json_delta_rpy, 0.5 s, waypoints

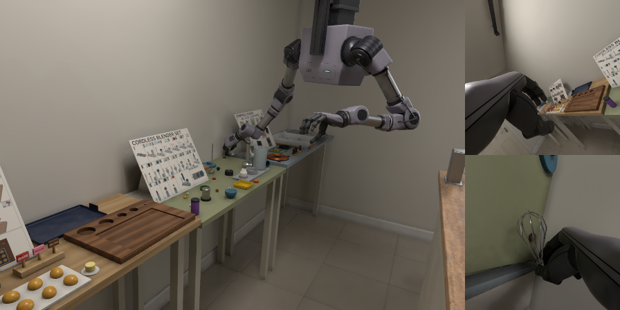R 117 -711 828, -33 -66 -68, 94 -26 -20, 5, tips 14 38 124, 21 58 126, 5 58 125, -11 40 59, -27 38 54. L 371 281 1145, 67 -2 -74, -72 22 -66, 40, tips 15 -19 124, 23 -74 125, 5 -75 125, -13 -75 122, -34 -75 109. Base. Camera 1277 1230 1393, -50 -83 -26, -86 51 6

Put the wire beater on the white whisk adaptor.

{"right": {"position": {"x": 45.7, "y": 77.5, "z": 50.0}, "rotation": {"roll": 13.9, "pitch": -4.2, "yaw": -0.5}, "grip": 0.00, "thumb": {"thumb_x": 6.7, "thumb_y": 38.2, "thumb_z": -21.4}, "index": {"index_x": -2.0, "index_y": -24.1, "index_z": -11.1}, "middle": {"middle_x": 0.0, "middle_y": -19.0, "middle_z": -11.0}, "ring": {"ring_x": 0.1, "ring_y": 0.4, "ring_z": -1.1}, "little": {"little_x": -0.1, "little_y": 1.3, "little_z": -2.3}}, "left": {"position": {"x": -0.4, "y": -0.2, "z": -1.1}, "thumb": {"thumb_x": 0.1, "thumb_y": 0.1, "thumb_z": 0.0}, "index": {"index_x": -0.2, "index_y": 0.4, "index_z": 0.0}, "middle": {"middle_x": 0.0, "middle_y": 0.6, "middle_z": 0.0}, "ring": {"ring_x": -0.3, "ring_y": -0.4, "ring_z": 0.0}, "little": {"little_x": -0.1, "little_y": -0.2, "little_z": 0.0}}}
